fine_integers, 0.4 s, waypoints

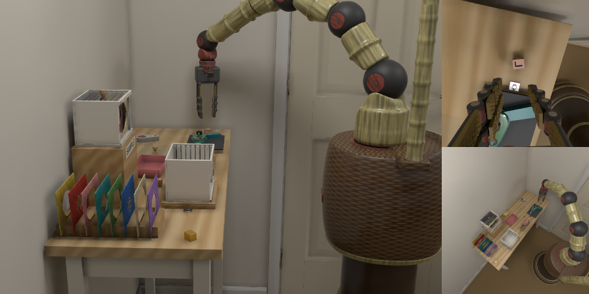R 631 -431 102, 0 2 -100, -95 -31 -1, 40. Camera 351 1686 594, 10 -95 -29, -99 -11 1
63117,-43124,10236,-25267,18367,122,3959

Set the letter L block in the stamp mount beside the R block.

63429,-46320,7415,-25846,17886,164,3958
